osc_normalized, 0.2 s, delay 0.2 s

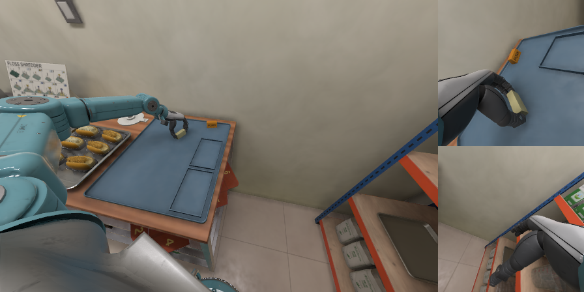R 482 -299 271, 0 0 -100, 100 0 0, 96, tips 15 -12 123, 21 106 124, 4 106 125. L 550 513 29, -1 0 -100, -100 8 1, 53, tips 15 -12 124, 21 -80 125, 4 -80 126. Base. Head 32 44. Camera 160 43 491, 61 38 -69, 52 -85 0

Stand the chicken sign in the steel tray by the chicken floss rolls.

[0.000, 0.000, 0.000, 0.000, 0.000, 0.000, -1.00, 0.000, 0.000, 0.000, 0.000, 0.000, 0.000, 0.000, 0.000, 0.000, -0.013, 0.008, 0.187, 0.001, 0.001, 0.014, 0.22, 0.000, 0.000, 0.000, 0.000, 0.000, 0.000, 0.000, 0.000, 0.000, 0.000, 0.000, 0.000, 0.000, 0.000]
